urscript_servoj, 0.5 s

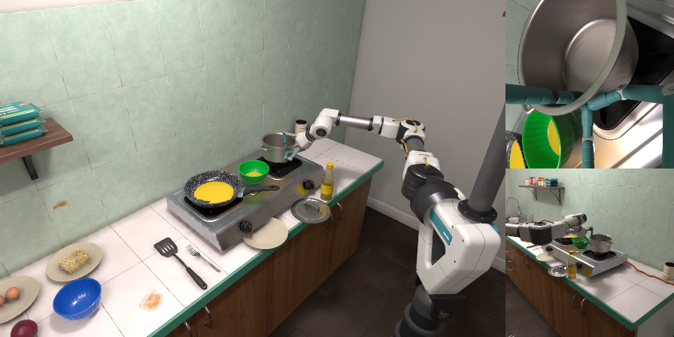R joints 93 111 -90 92 -108 51 26, 423 -796 183, 54 -43 -72, -56 46 -69, 3, tips 0 -12 167, 2 4 163, -8 2 164. Torso joints 372. Base. Camera 563 686 1040, 1 -84 -54, -100 0 -1
servoj([1.6308, 1.9358, -1.5679, 1.5988, -1.8917, 0.8935, 0.4486])
rq_move(251)
set_thumb([0.000, -0.012, 0.167])
set_index([0.002, 0.004, 0.163])
set_middle([-0.008, 0.002, 0.164])
set_torso([0.372])
set_base([0.000, 0.000, 0.0000])

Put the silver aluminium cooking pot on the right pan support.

servoj([1.6212, 1.9442, -1.6320, 1.5692, -1.8103, 0.7886, 0.3305])
rq_move(255)
set_thumb([0.000, 0.005, 0.154])
set_index([0.004, -0.008, 0.163])
set_middle([-0.002, -0.001, 0.165])
set_base([0.000, 0.000, 0.0001])
